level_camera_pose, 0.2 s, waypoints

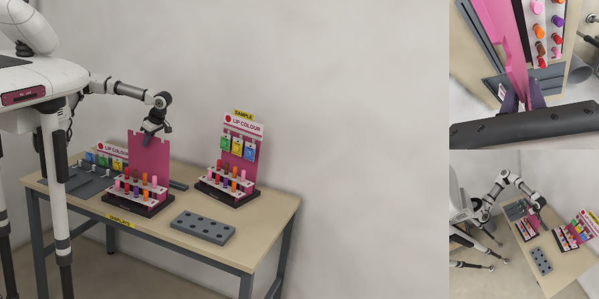R -284 695 1670, -31 94 17, -45 1 -89, 18. Base. Camera 948, 3 39 92, 100 -8 0
R429674668469594517455501411018 B500500500

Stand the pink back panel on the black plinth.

R429674668469594517455501411020
